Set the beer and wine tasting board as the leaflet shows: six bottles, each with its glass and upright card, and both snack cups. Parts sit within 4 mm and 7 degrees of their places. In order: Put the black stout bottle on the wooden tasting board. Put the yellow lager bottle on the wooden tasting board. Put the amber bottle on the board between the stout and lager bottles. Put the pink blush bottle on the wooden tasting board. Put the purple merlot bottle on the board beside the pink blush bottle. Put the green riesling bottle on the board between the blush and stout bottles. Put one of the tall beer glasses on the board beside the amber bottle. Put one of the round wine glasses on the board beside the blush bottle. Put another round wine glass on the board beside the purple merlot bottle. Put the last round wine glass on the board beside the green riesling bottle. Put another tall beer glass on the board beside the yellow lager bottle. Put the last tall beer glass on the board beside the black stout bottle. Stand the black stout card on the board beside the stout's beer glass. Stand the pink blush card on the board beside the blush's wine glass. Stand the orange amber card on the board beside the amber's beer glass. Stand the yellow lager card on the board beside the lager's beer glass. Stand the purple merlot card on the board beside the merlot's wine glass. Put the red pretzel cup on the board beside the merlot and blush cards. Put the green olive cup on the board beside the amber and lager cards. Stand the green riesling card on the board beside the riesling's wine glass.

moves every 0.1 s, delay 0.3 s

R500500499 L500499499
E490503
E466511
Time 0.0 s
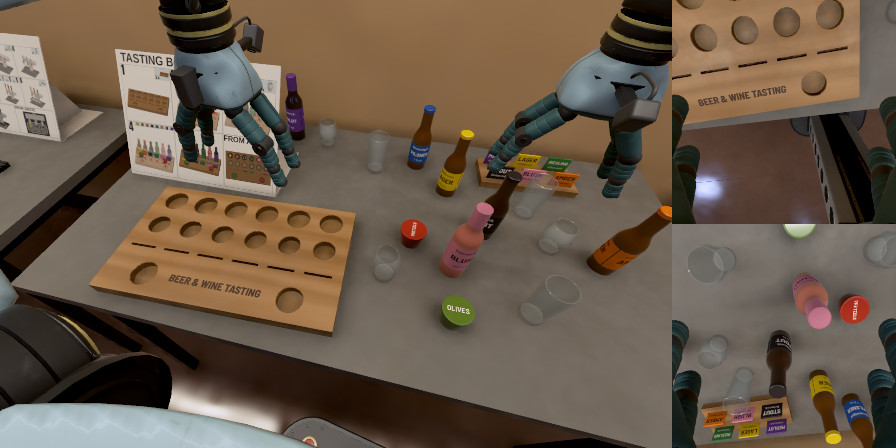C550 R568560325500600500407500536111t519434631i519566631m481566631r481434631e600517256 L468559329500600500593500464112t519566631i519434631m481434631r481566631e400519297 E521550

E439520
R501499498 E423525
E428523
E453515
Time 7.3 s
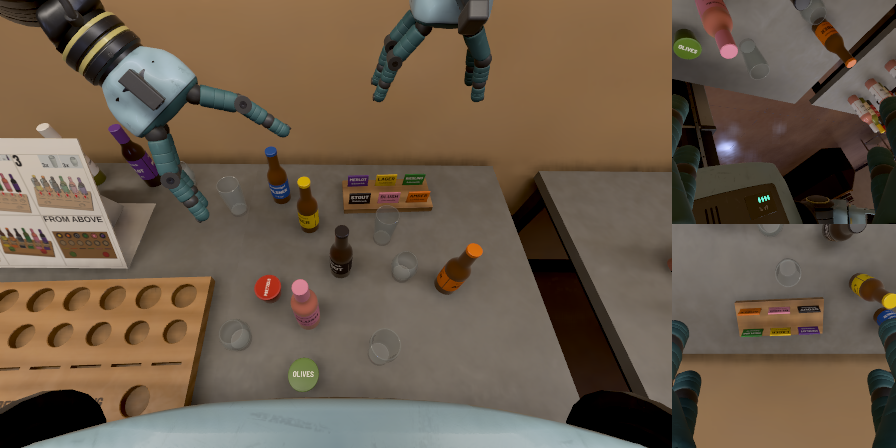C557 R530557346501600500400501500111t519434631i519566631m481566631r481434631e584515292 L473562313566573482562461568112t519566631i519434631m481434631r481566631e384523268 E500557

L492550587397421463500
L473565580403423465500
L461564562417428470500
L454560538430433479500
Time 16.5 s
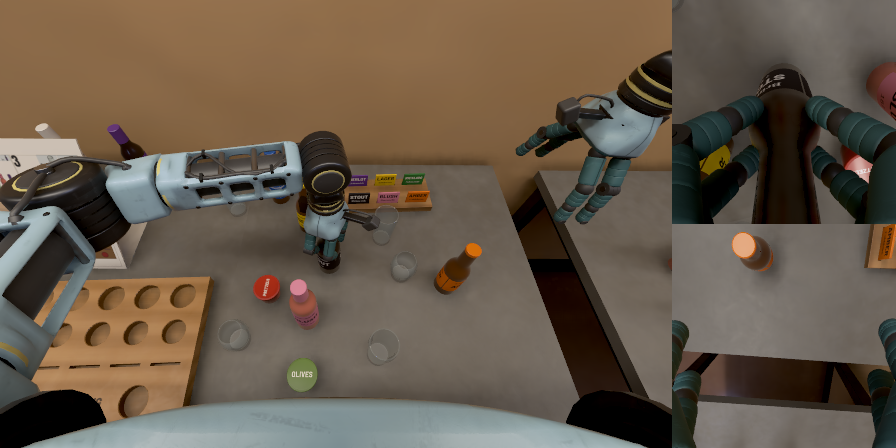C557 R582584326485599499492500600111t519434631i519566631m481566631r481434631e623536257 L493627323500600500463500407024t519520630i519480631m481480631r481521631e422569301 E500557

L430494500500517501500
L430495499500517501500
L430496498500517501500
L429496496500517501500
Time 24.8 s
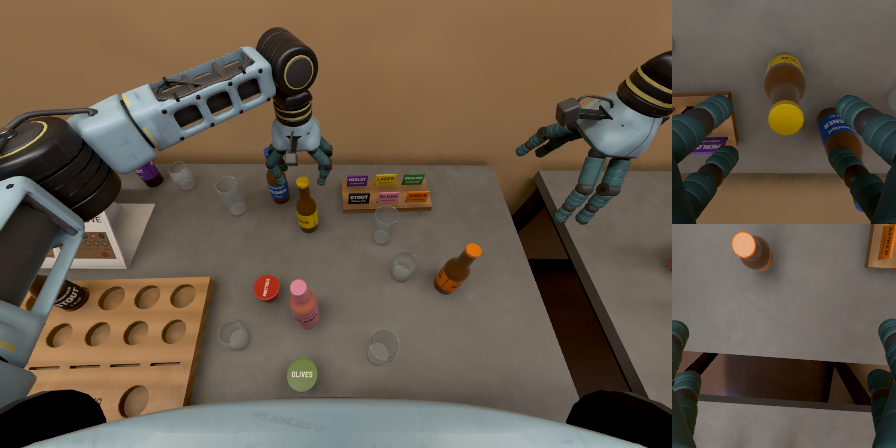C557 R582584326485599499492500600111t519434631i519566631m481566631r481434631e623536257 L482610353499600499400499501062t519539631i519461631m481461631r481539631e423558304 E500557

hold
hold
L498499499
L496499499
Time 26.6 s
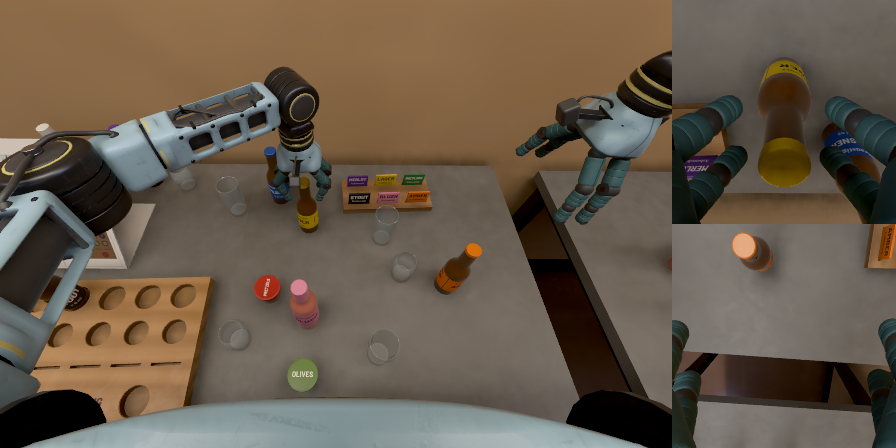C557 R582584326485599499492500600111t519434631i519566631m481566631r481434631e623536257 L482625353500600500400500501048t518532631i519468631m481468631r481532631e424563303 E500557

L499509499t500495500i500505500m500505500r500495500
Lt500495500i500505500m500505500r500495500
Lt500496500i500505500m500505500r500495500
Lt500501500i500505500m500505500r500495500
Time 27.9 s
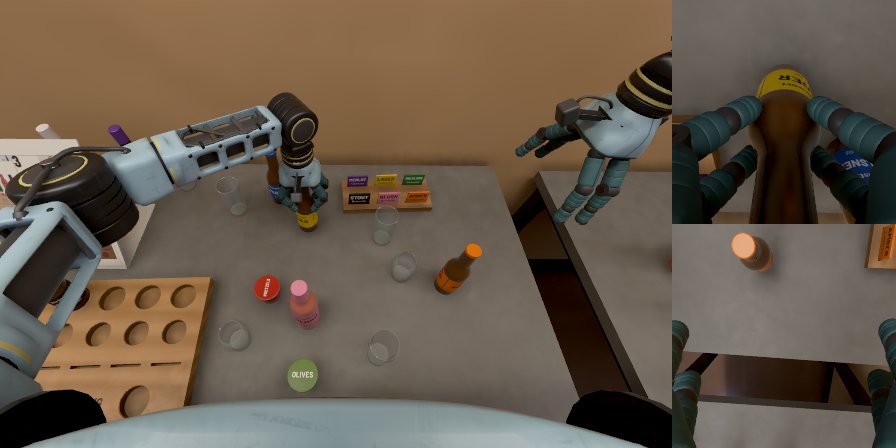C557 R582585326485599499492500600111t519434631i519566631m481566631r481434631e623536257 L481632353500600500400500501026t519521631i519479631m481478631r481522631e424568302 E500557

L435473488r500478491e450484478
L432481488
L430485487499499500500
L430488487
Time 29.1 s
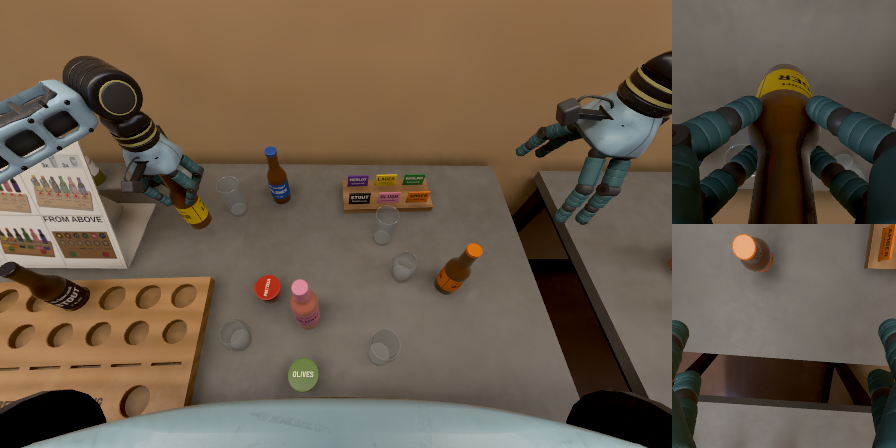C557 R582584326485599499492500600111t519434631i519566631m481566631r481434631e623536257 L423613342501600501400501500025t519521630i519479631m481479631r481521631e383556275 E500557

L433490477
L434491475
L435491474500499501500
L435490473
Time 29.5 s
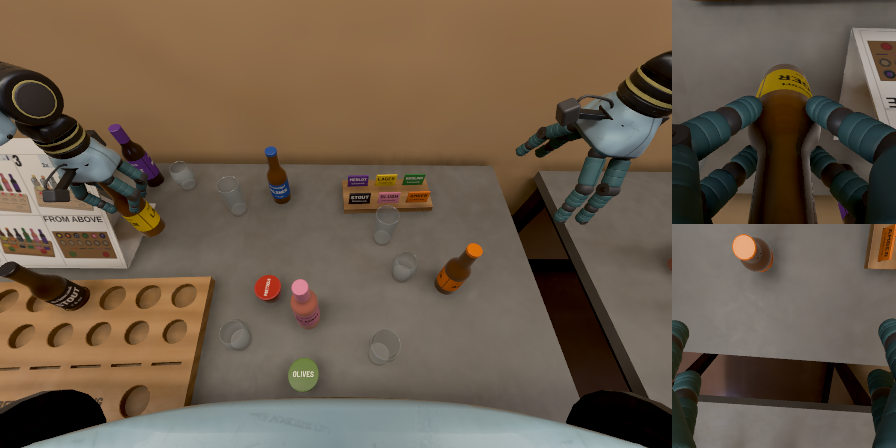C557 R582584326485599499492500600111t519434631i519566631m481566631r481434631e623536257 L397610335501600501400501500025t519521630i519479631m481479631r481521631e376553262 E500557

L436490472
L436490471
L437490470
L438490469500499500500
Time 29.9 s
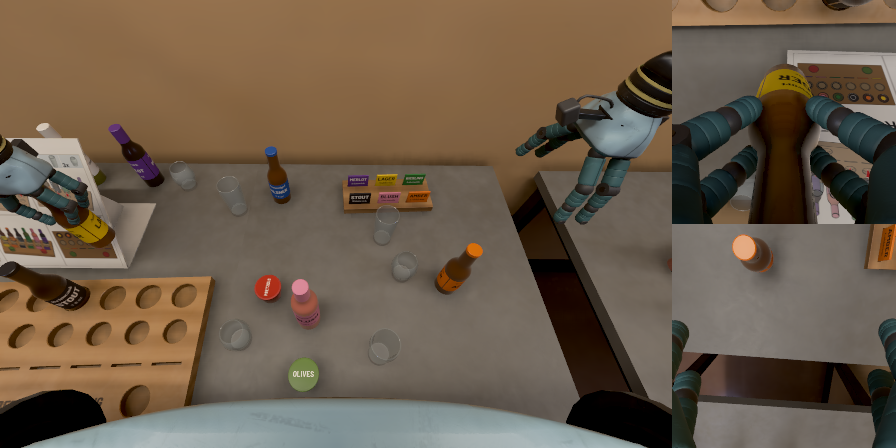C557 R582584326485599499492500600111t519434631i519566631m481566631r481434631e624536257 L375607327501600501400501499025t519521630i519479631m481479631r481521631e373550251 E500557

L438493469
L438496468
L439504468
L441514469
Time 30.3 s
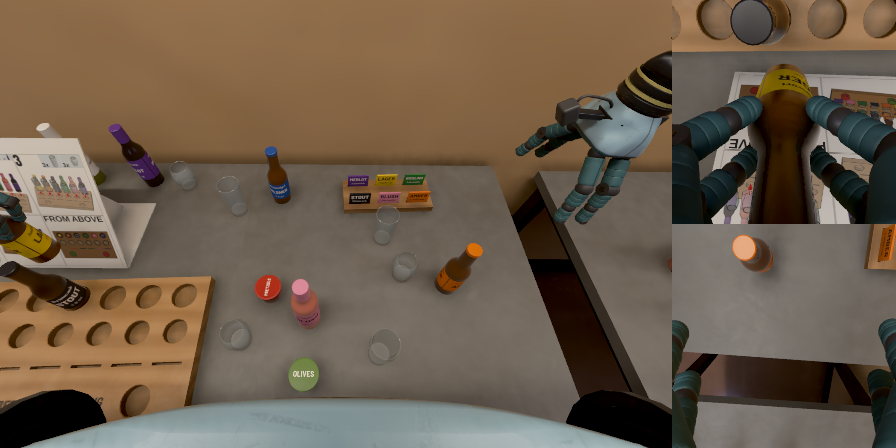C557 R582584326485599499492500600111t519434631i519566631m481566631r481434631e624536258 L353604317501600501400501499025t519521630i519479631m481479631r481521631e372548243 E500557

L449527473500499502500
L459541478
L472546485
L485543491
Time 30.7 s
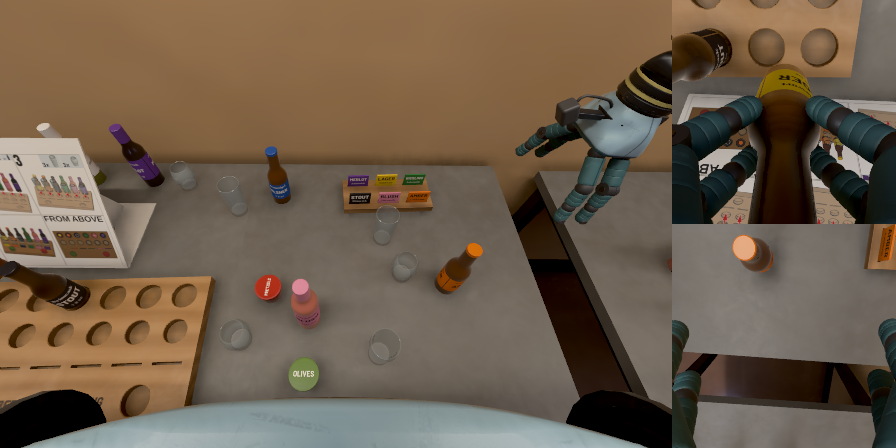C557 R582584326485599499492500600111t519434631i519566631m481566631r481434631e624536258 L334606308502600501400502498025t519520630i519479631m481479631r481521631e372547241 E500557

L495532495
hold
L502506498
L502500499
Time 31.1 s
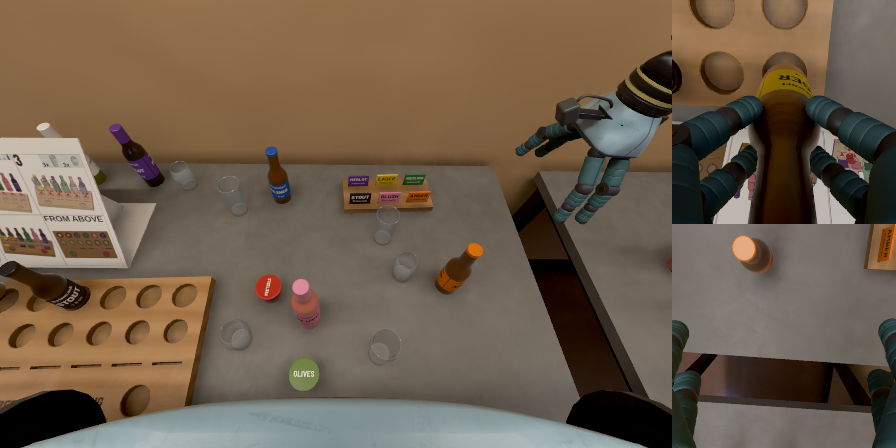C557 R582584326485599499492500600111t519434631i519566631m481566631r481434631e624536258 L322622302501600500400501498025t519520630i519479631m481479631r481521631e373550246 E500557

hold
hold
hold
hold
L503497499
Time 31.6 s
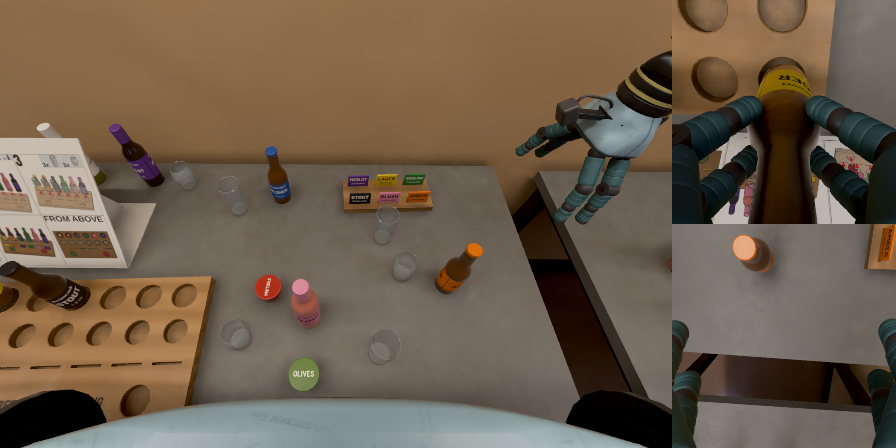C557 R582584326485599499492500600111t519434631i519566631m481566631r481434631e624536258 L322626302500600500400500497025t519520630i519479631m481479631r481521631e373552247 E500557

L504497499
hold
Li501522491m501522491r501478491
Lt499487495i501522491m501522491r501478491
Li501522491m501522491r501478491
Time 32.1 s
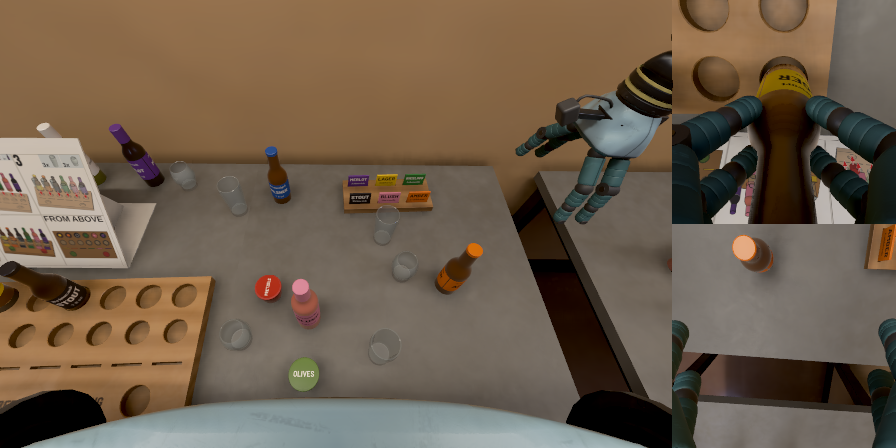C557 R582584326485599499492500600111t519434631i519566631m481566631r481434631e624536258 L323626302500600500400500498025t519520630i519479631m481479631r481521631e373551246 E500557

Li501522491m501522491r501478491
Li501522491m501522491r501478491
L502498497i501522491m501522491r501478491
L502500496i501522491m501522491r501478491
L501507496i501522491m501522491r501478491
L501513497i501522491m501522491r501478491
L501515498i501522491m501522491r501478491
L501511499i501522491m501522491r501478491
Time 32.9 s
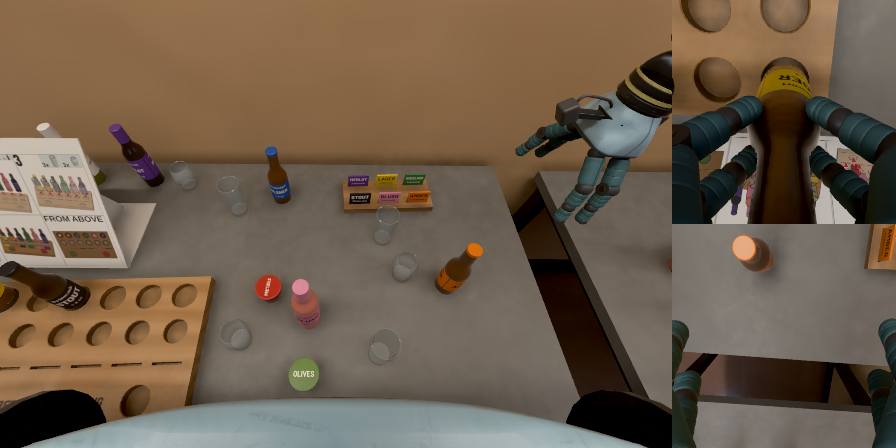C557 R582584326485599499492500600111t519434631i519566631m481566631r481434631e624536258 L323626301500600500400500497025t519521630i519479631m481479631r481521631e373551246 E500557

L501505500500500500500i501522491m501522491r501478491
Li501522491m501522491r501478491
Li501521492m501522492r501478491
Li501521492m501522492r501478491
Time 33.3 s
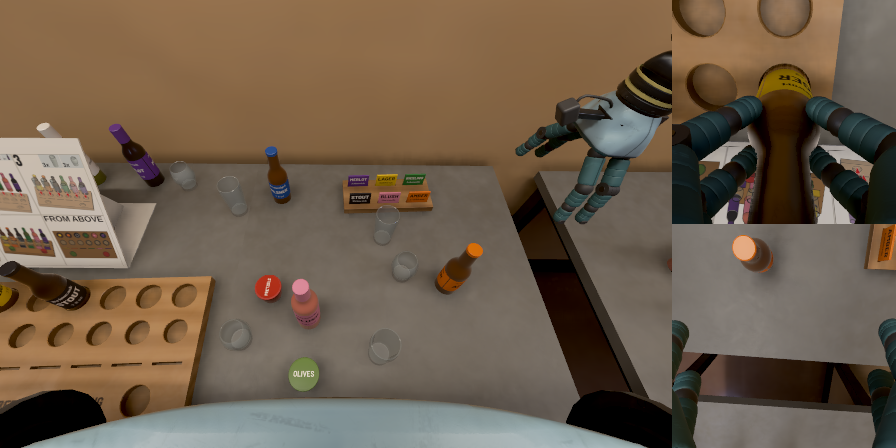C557 R582584326485599499492500600111t519434631i519566631m481566631r481434631e624536258 L323631301500600500400500498025t519521630i519479631m481479631r481521631e373553247 E500557

Li501522492m501522492r501478491
Rt500501500i500499500m500499500r500501500 Lt499488496i501521492m501521492r501479492
R498502496500497500500t500512500i500488500m500488500r500512500 L502499498t500494498i501510497m501510497r501490497
R492507492500493499500 Lt500501500i500499500m500499500r500501500
R484512488501487497500t500511500i500489500m500489500r500511500 L501498498t500502500i500497500m500498500r500502500
R477517484501482496500t500510499i500490499m500490499r500510499 L501498499t500504500i500496500m500496500r500504500
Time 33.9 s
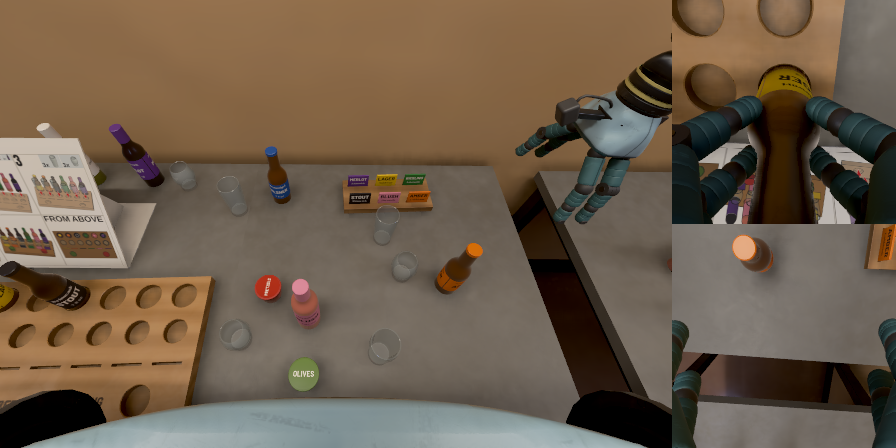C557 R582584326485599499492500600111t519434631i519566631m481566631r481434631e624536258 L323631301500600500400500497025t519521630i519479631m481479631r481521631e373553248 E500557

R473520481501479496500t500511500i500489500m500489500r500511500 L500491499t500512500i500488500m500488500r500511500
R471522480501477496500t500511500i500489500m500489500r500511500 L501480499t500519500i500483500m500483500r500518500
R472525480502477496500t500505500i500490500m500490500r500510500 L502465499500497500500t500514501i500486500m500486500
R474527481502477496500t500505500i500496500m500496500r500504500 L503452499499493500500t500506500i500492500m500492500r500508500
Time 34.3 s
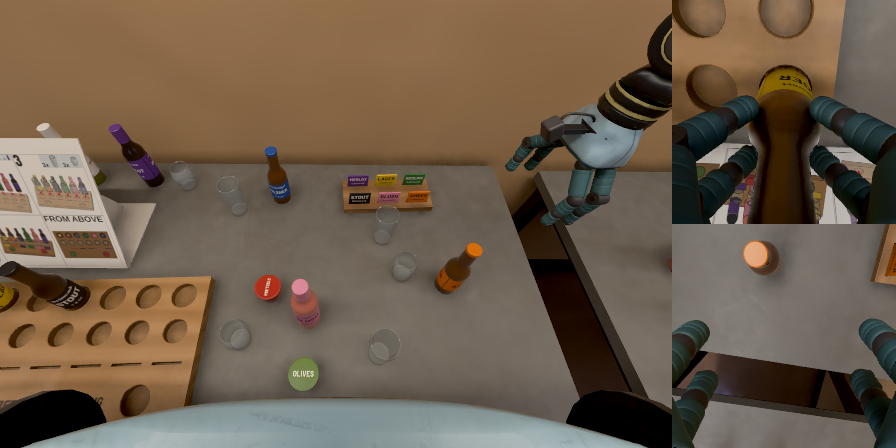C557 R577588323488599498480500598088t519448631i519552631m481553631r481448631e623537259 L323631301500600500400500497031t519523630i519476631m481476631r481524631e373553248 E500557

R478531483503477496500i500496500m500496500r500504500 L509444497499487500500
R482534486503477496500t500505500i500495500m500495500r500505500 L517442496498483499500t500499500
R487534489503479497500t500511499i500484498m500484498r500516498 L530449493498480499500r500499500
R493530493502483498500t500504500i500495500m500495500r500505500 L543461490497479499500
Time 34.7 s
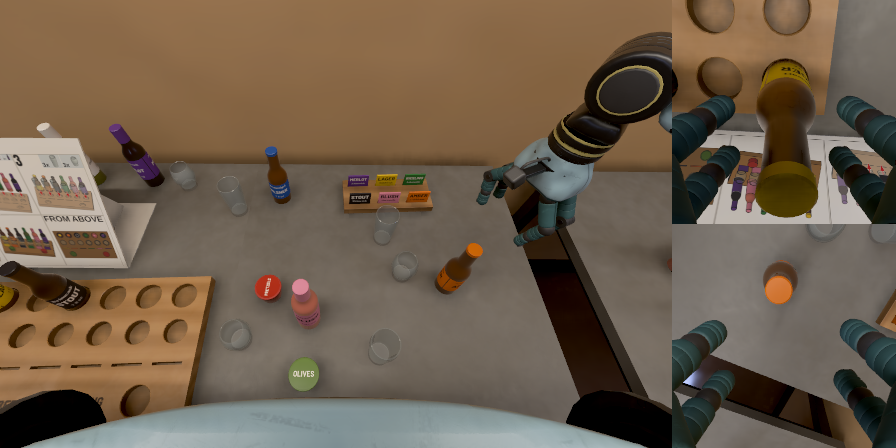C557 R568596317495600497455500589067t519458631i519541631m481541631r481459631e622536262 L323622301500600500400500494062t519540631i519462631m481461631r481540631e372550245 E500557

R497522496502488499500t500498500i500502500m500502500r500498500 L554474491497478499500
R500512498501494500500 L561484494497478498500
Rr500494500 L563489503498478498500
Rt500498500i500503500m500503500r500497500 L562492513498478497500
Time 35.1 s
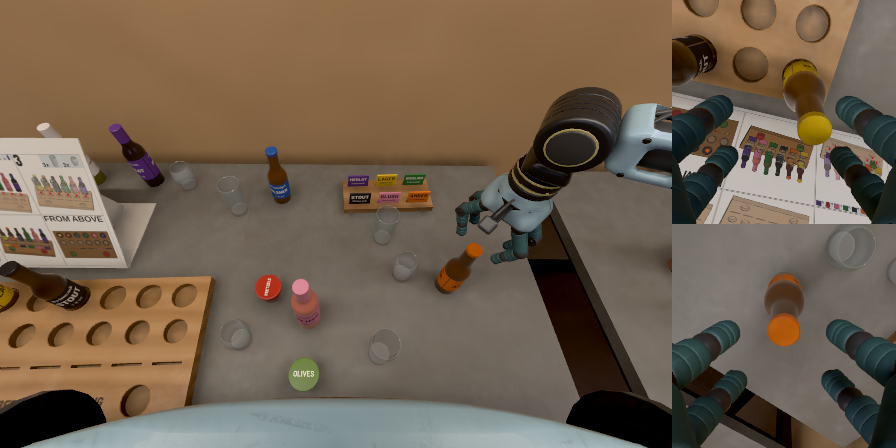C557 R563606314500600499436500577051t519466631i519533631m481533631r481467631e621537266 L329606300500600499403500476061t519539631i519461631m481461631r481540631e372544236 E500557

R501500499 L558493524498478497500
L554494532498478497500
L547494535498480497500
L539495531499483498500
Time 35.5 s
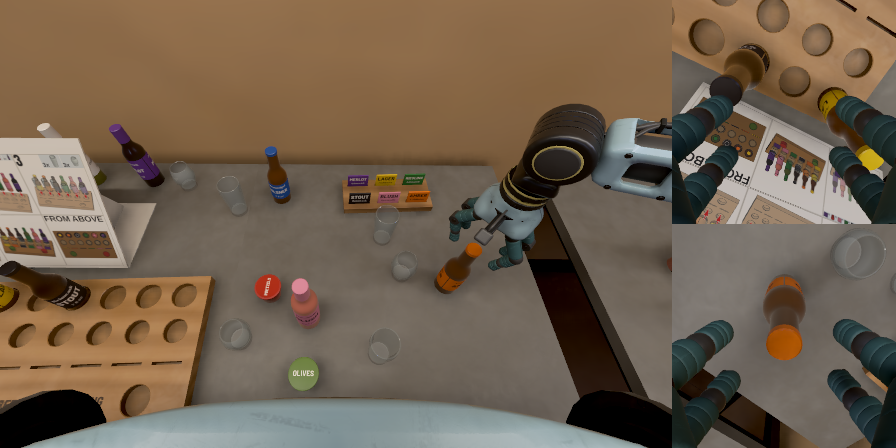C557 R562611313500600500430500571060t519462631i519538631m481538631r481462631e620538267 L351600300501600496414499450061t519539631i519461631m481461631r481539631e373541229 E500557

L527496521499488498500
L515498511500494499500
hold
hold
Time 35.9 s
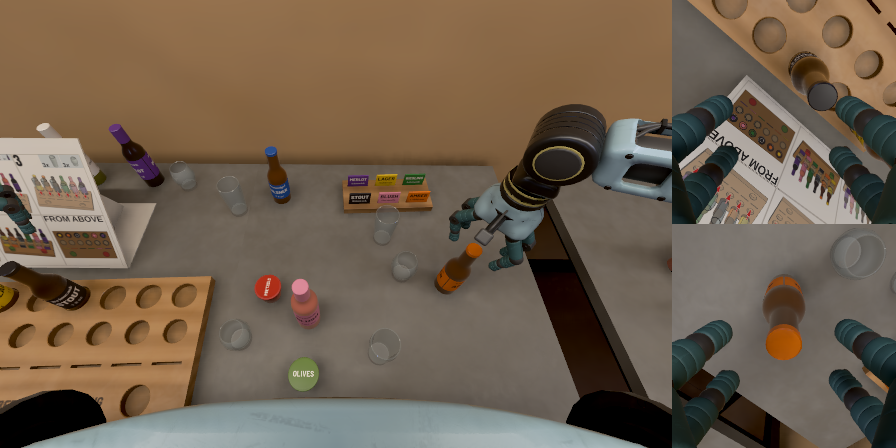C557 R562611313500600500430500571061t519461631i519539631m481539631r481461631e621538266 L367598311505600494428500430061t519539631i519461631m481461631r481539631e372544238 E500557

hold
hold
hold
hold
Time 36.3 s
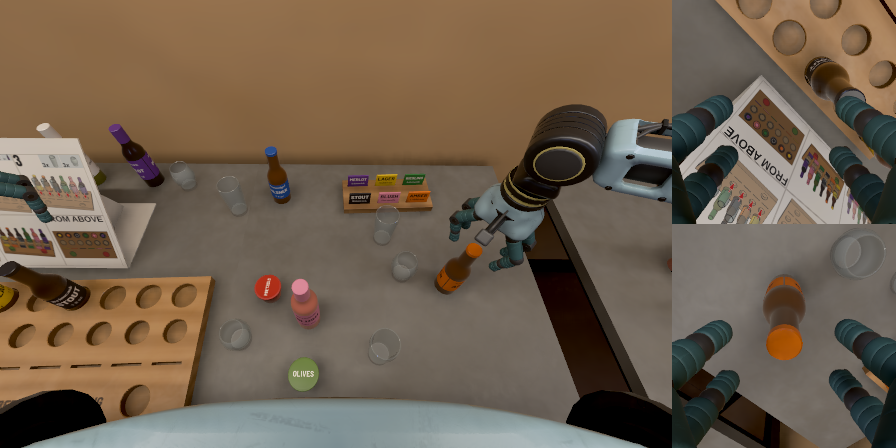C557 R562611313500600500430500571061t519461631i519539631m481539631r481461631e621538266 L371598314506600494432500427061t519539631i519461631m481461631r481539631e372546241 E500557

R502500499
L500499498
R502500499
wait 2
R501510500t500505500i500495500m500495500r500505500e500507503
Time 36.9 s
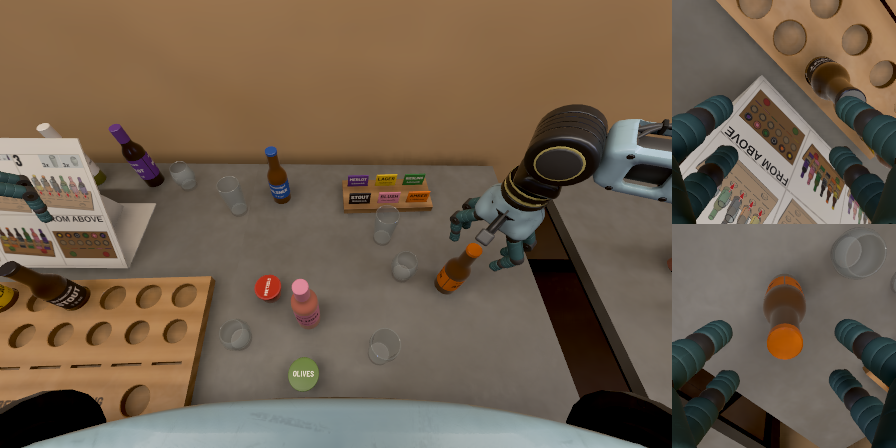C557 R562611313500600500430500571061t519461631i519539631m481539631r481461631e621538266 L371598314506600495432500427061t519539631i519461631m481461631r481539631e372546241 E500557

R501521500e499511505
R501532500t500505500e498512508
R501538500t500505500i500495500m500495500r500505500e497512509
R500541499t500505500i500495500m500495500r500505500e497512510
R500542498t500505500i500495500m500495500r500505500e496517510 Le499502501
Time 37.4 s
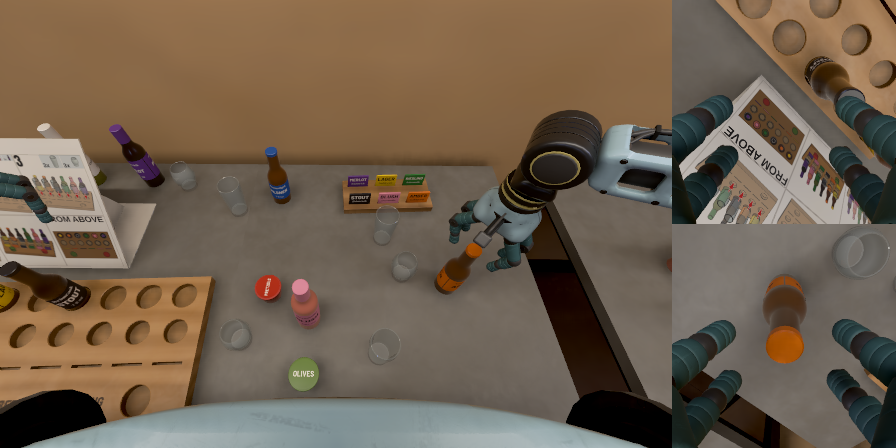C557 R563614313500600500430500571055t519464631i519536631m481536631r481464631e621540267 L371598314506600495432500427061t519539631i519461631m481461631r481539631e372546240 E500557

R501537498t500505500i500495500m500495500r500505500e497516508
R501530498t500505500i500495500m500495500r500505500
R501518499t500505500i500495500m500495500r500505500
Rt500505500i500494500m500494500r500506500
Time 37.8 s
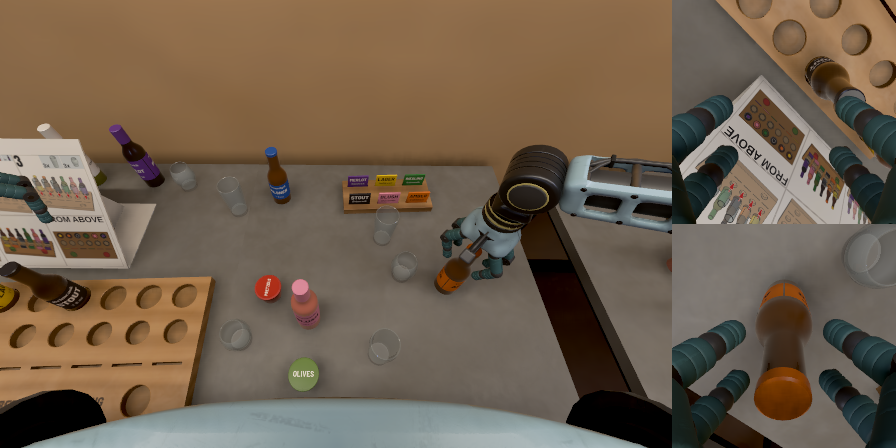C557 R563626314500600499430501571046t519469631i519532631m481532631r481468631e619545270 L371598314506600495432500427061t519539631i519461631m481461631r481539631e372546240 E500557

Rt500505500i500494500m500494500r500506500
Rt500505500i500494500m500494500r500506500
Rt500500499i500499500m500494500r500506500
Rt500502499i500497499m500498499r500502499
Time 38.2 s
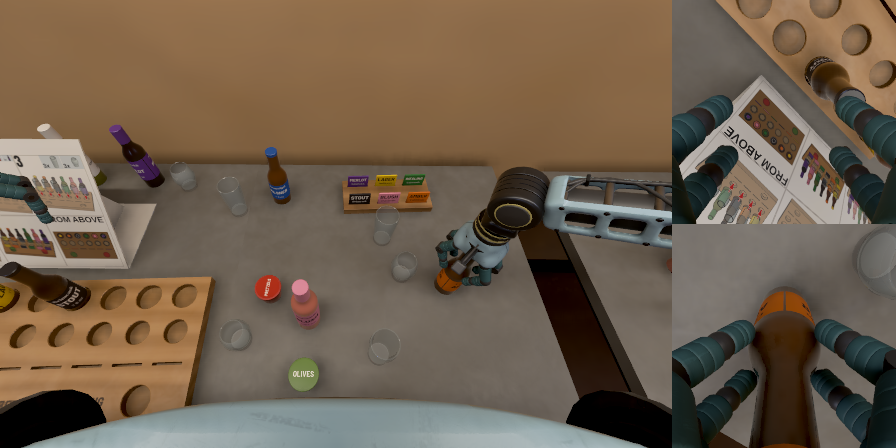C557 R563635314500600500430500571034t519476631i519526631m481526631r481474631e619548272 L371598314506600495432500427061t519539631i519461631m481461631r481539631e372546240 E500557

Rt500508498i500489497m500490497r500510497
Rt500513497i500481494m500483494r500516494
R500494499m500483494r500517494 L503499501500498500500
R500484499i500482494 L508497506500494500500
R500469499t500511496i500481493m500482493r500517494 L515495512499488499500
R500454499t500513496i500479492m500480493r500519493 L521492517499483498500
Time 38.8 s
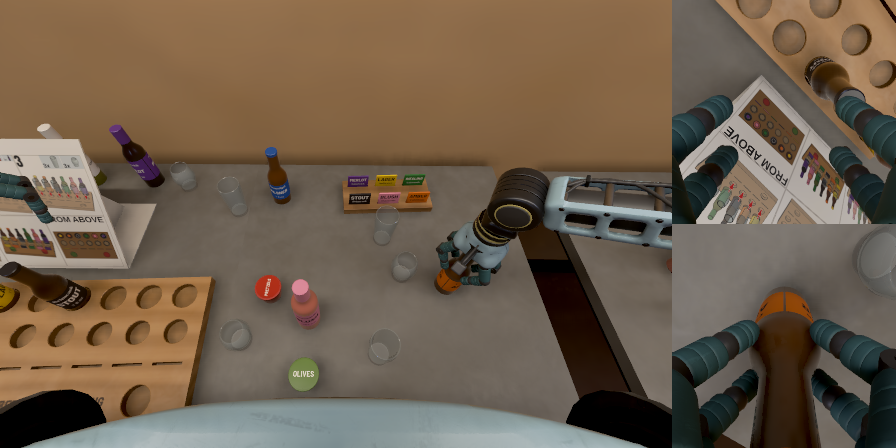C557 R563635314500600500430500571028t519478631i519523631m481522631r481479631e619548272 L371598314506600495432500427061t519539631i519461631m481461631r481539631e372546240 E500557

R500443499t500514495i500477491m500478492r500521492 L525491521499480498500
R501437499t499515494i500476490m500478491r500522491 L527490523499478498500
R501436499 L529490522499477498500
R500436499t499515495r500521491e501483493 L531490520499477498500
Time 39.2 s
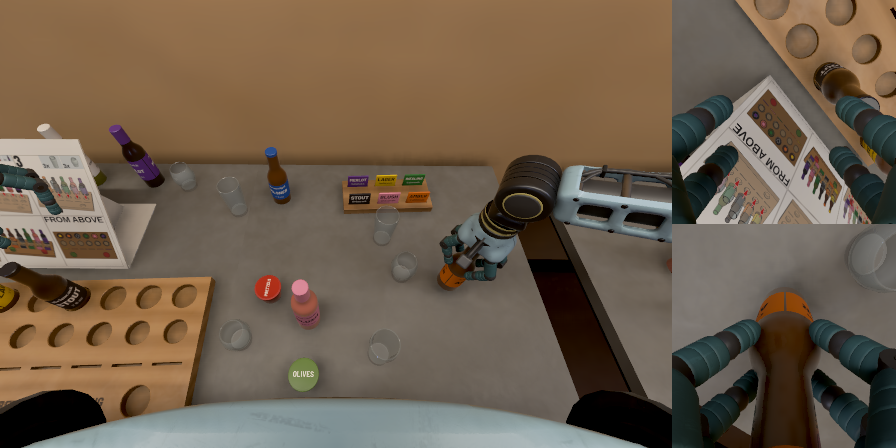C557 R562627313500600500430500572027t519479631i519523631m481521631r481480631e620546269 L375597318507600494441500419061t519539631i519461631m481461631r481539631e372547244 E500557

R500436499e499482496 L532490517500478498500
R500436499e498482498 L534489514500478498500
R500441499e497483500 L536489509500477497500
R500450499 L537489504500477497500
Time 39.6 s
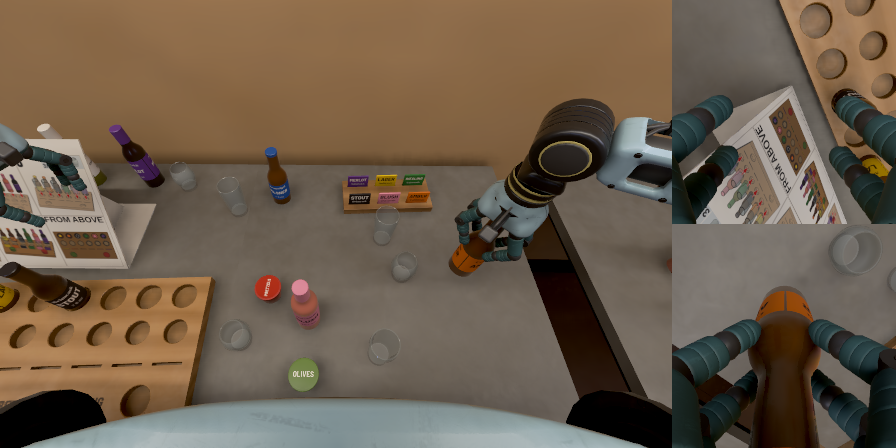C557 R563606313500600500430499572027t519479631i519522631m481520631r481481631e622542265 L384594326511599495464500407061t519539631i519461631m481461631r481539631e373550252 E500557

R500463498 L537490499500477497500
L537490495500477497500
R500490499 L537490492500477497500
L537490490500478497500
